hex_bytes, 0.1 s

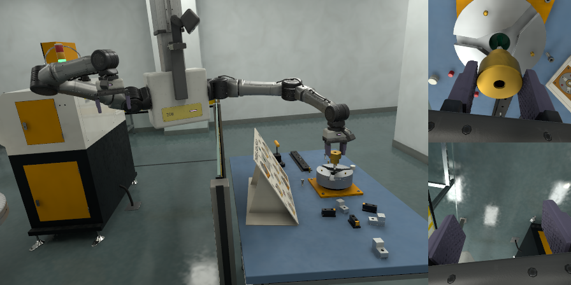R -392 165 1070, 0 100 0, -94 0 -35, 94. L 489 457 1174, 0 100 1, -100 0 0, 51. Base. Camera 628, -3 30 95, 100 9 0

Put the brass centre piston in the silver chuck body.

800800800800800800000800800800800800800910800800800
